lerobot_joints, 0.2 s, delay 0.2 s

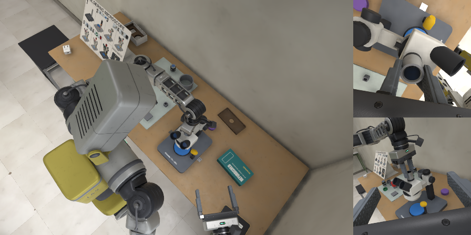R joints 122 140 -114 122 -29 73 -77, 253 -348 360, 55 83 -7, 83 -56 -1, 110. L joints 88 -2 -86 86 -92 94 14, 382 -91 253, 1 0 -100, -96 -29 -1, 33. Torso joints 455. Base. Camera 45 -296 1170, 33 28 -90, 75 -65 7
{"right_j1.pos": 121.8, "right_j2.pos": 140.4, "right_j3.pos": -113.5, "right_j4.pos": 121.9, "right_j5.pos": -29.0, "right_j6.pos": 73.0, "right_j7.pos": -77.0, "right_grip.pos": 100, "left_j1.pos": 88.4, "left_j2.pos": -1.5, "left_j3.pos": -85.9, "left_j4.pos": 85.9, "left_j5.pos": -92.4, "left_j6.pos": 94.2, "left_j7.pos": 14.3, "left_grip.pos": 30, "t1.pos": 455.2, "forward.pos": 0.0, "left.pos": 0.0, "turn_left.pos": 0.0}

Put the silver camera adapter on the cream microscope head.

{"right_j1.pos": 121.8, "right_j2.pos": 140.4, "right_j3.pos": -113.6, "right_j4.pos": 121.8, "right_j5.pos": -29.0, "right_j6.pos": 72.9, "right_j7.pos": -77.0, "right_grip.pos": 100, "left_j1.pos": 88.9, "left_j2.pos": -1.7, "left_j3.pos": -86.6, "left_j4.pos": 85.4, "left_j5.pos": -91.7, "left_j6.pos": 93.6, "left_j7.pos": -33.8, "left_grip.pos": 21, "t1.pos": 455.1, "forward.pos": 0.1, "left.pos": -0.1, "turn_left.pos": 0.0}
